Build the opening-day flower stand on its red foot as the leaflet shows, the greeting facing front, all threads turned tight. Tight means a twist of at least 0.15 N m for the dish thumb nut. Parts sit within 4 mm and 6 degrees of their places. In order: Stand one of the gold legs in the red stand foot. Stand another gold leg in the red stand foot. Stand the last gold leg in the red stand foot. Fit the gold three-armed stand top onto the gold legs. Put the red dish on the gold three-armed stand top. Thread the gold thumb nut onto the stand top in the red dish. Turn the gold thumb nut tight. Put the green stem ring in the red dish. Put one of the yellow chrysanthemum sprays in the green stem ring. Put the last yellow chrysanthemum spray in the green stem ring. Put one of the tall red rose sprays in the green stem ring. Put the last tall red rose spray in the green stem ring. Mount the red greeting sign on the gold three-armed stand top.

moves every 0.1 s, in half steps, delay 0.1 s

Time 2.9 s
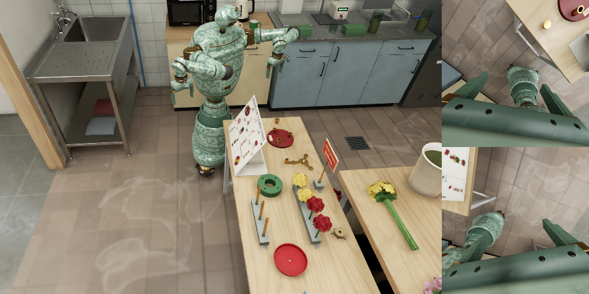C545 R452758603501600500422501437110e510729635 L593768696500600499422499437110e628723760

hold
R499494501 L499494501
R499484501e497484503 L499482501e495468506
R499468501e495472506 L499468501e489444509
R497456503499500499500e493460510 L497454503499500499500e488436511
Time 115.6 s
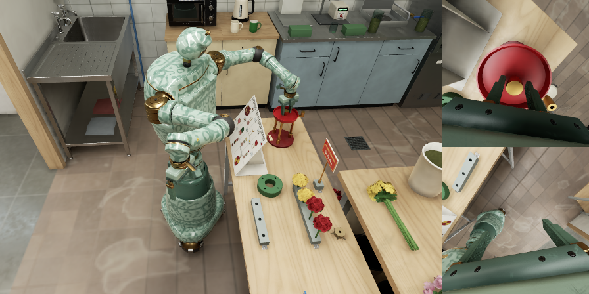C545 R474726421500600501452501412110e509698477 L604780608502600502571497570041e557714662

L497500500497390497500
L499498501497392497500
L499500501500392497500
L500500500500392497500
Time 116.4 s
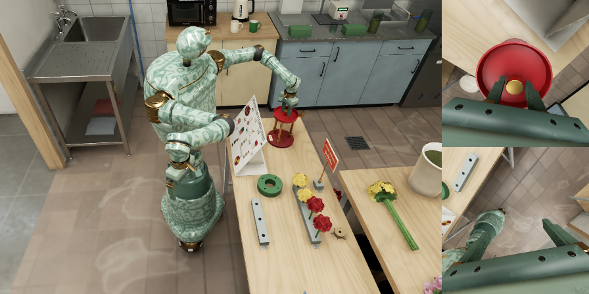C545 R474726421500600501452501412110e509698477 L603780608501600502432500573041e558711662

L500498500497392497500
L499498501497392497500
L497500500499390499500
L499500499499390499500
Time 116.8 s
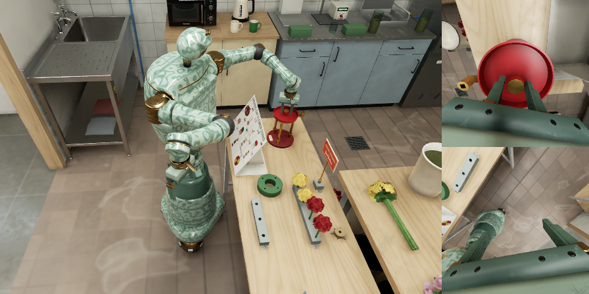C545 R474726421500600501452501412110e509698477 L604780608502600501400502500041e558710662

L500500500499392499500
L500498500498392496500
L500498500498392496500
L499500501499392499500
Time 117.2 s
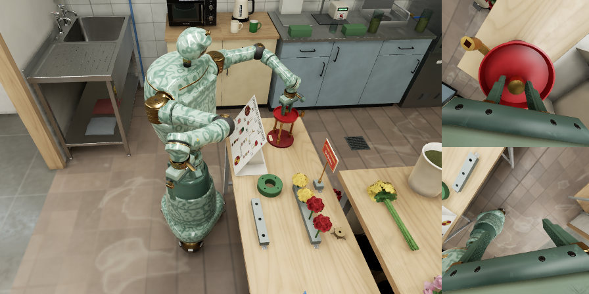C545 R474726421500600501452501412110e509698477 L604780607502600501432502427041e558709662

L499500501499392499500e501490499
L499498499498390496500
L499498499498390496500
L499500501497392497500
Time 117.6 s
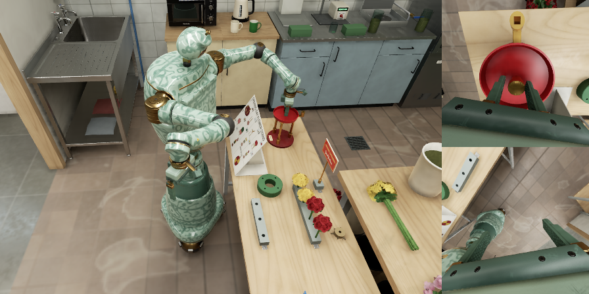C545 R474726421500600501452501412110e509698477 L604780607503600501507501400041e558708662

L500500500497392497500
L500498500499398499500
L500498500499436499500
hold
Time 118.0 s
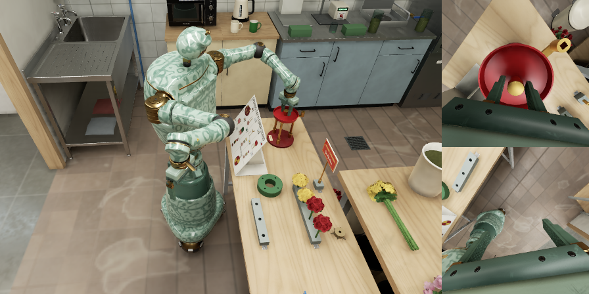C545 R474726421500600501452501412110e509698477 L604780607503600501575499434041e558707662

hold
L499500501500500500500
L499500501500500500460
hold
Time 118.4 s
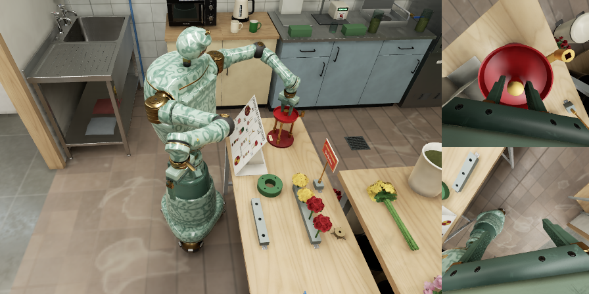C545 R474726421500600501452501412110e509698477 L604780608503600501576499435031e558707662

hold
hold
L499500499500508500500
L499500499500524500500
L500500500501550501500
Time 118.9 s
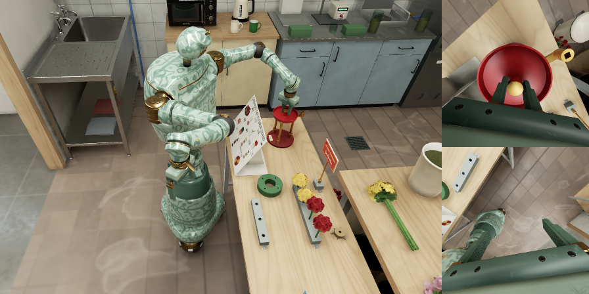C545 R474726421500600501452501412110e509698477 L604780608503600501573498432030e558708662

L499500501503582503500
L499500501503602503500e501498499
L499500501503608503500
L499500501503610503500
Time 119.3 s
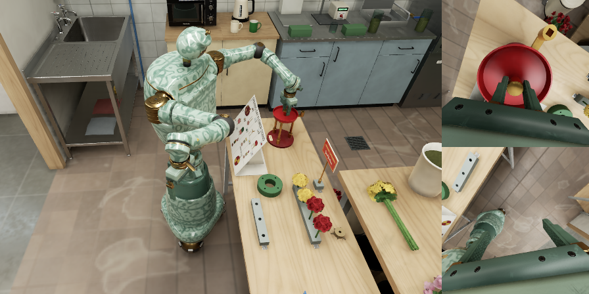C545 R474726421500600501452501412110e509698477 L604780607502600500509500400030e558708662

L499502501503610503500
L499502501503610503500
L499502501504610501500
L499502501506610500500
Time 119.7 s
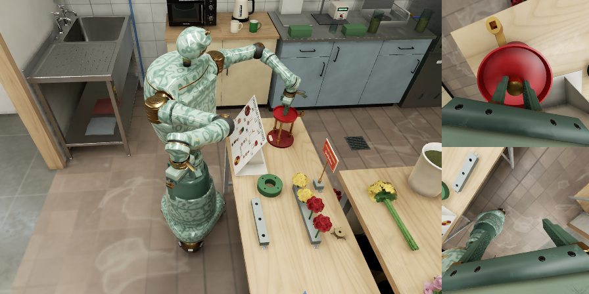C545 R474726421500600501452501412110e509698477 L604780607501600499440500420030e557709662

L500500503506610500500
L500500503504608501500
L501500501504608501500e503498497
L500500503504610501500
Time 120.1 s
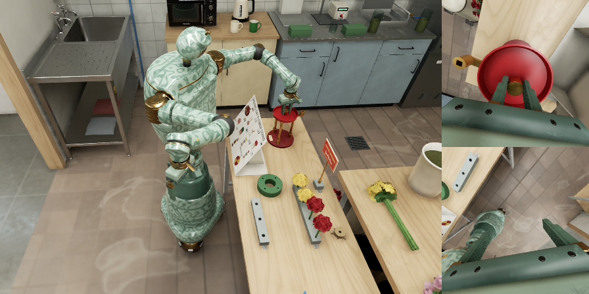C545 R474726421500600501452501412110e509698477 L603780607501600500401501489030e558710662

L500500503501610501500
L499500501503610503500
L499500501503610503500
L501500501503608503500
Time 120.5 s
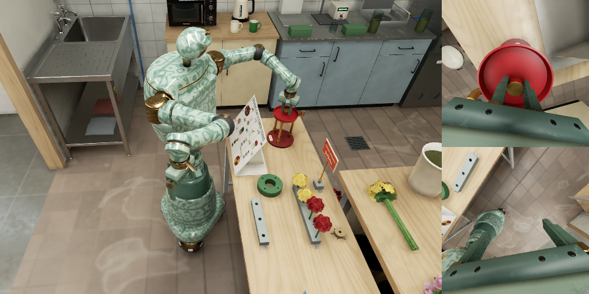C545 R474726421500600501452501412110e509698477 L603780607501600502425500566030e557711662

L501500501503608503500
L499500501503586503500
L499500501501542501500
hold
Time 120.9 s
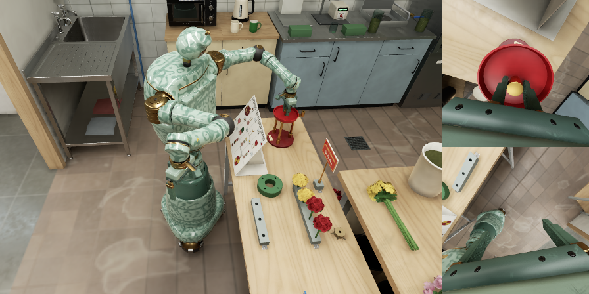C545 R474726421500600501452501412110e509698477 L603780608501600502484499599030e557713662

hold
L500500500500530500500
L500500500501554501500
L500500500503540500500
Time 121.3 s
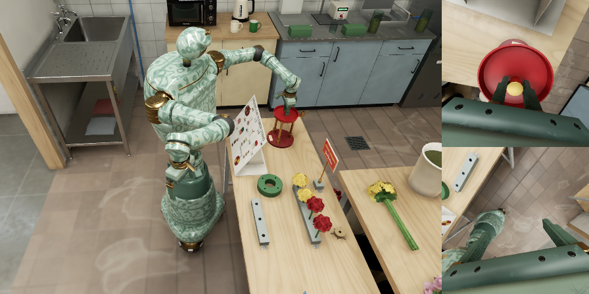C545 R474726421500600501452501412110e509698477 L603780608501600501499499600030e557713662

hold
hold
hold
L502502504501510499500
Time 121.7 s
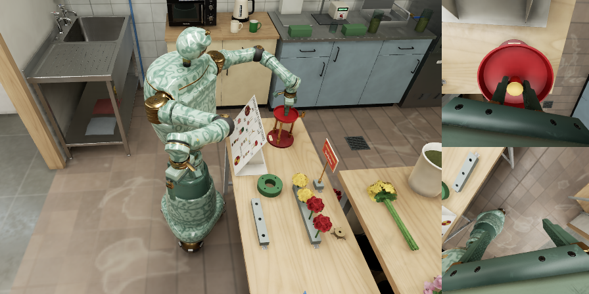C545 R474726421500600501452501412110e509698477 L603780607502600502510498600030e557713662

L500502503500518500500
L500502503500516500500
hold
hold
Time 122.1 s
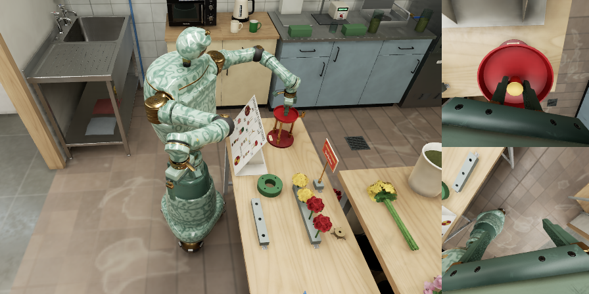C545 R474726421500600501452501412110e509698477 L603780607502600501518498598030e557713662

L500502503503502500516
hold
hold
L500498500
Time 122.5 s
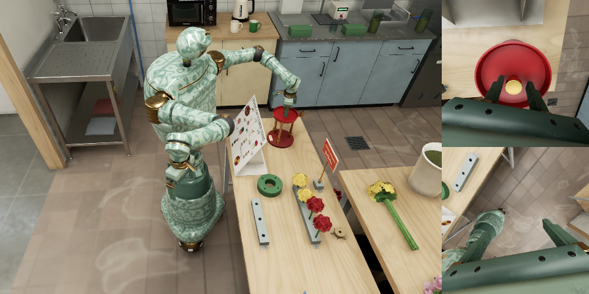C545 R474726421500600501452501412110e509698477 L604781608502600502519497598046e557713662

L500494500
L500476500e500482503
L499460499499498499500e497480506
L491458498497490500500
